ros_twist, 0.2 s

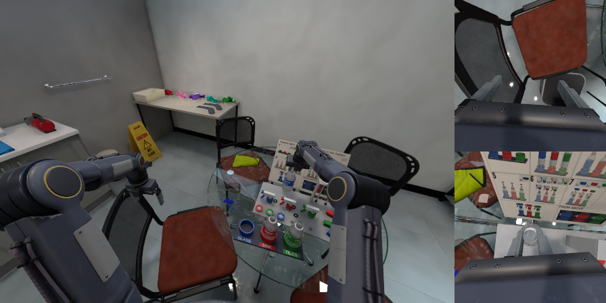R 737 -267 193, 43 -5 -90, -12 -99 0, 24. L 446 421 182, 0 0 -100, 0 -100 0, 110. Base. Camera 62 12 759, 81 11 -57, 13 -99 0

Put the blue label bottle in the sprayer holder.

right_twist: {linear: {x: -0.101, y: 0.089, z: 0.155}, angular: {x: 0.00, y: 0.00, z: 0.00}}
right_gripper: {position: 0.018}
left_twist: {linear: {x: 0.000, y: 0.000, z: 0.000}, angular: {x: 0.00, y: 0.00, z: 0.00}}
left_gripper: {position: 0.110}
cmd_vel: {linear: {x: 0.000, y: 0.000}, angular: {z: 0.00}}
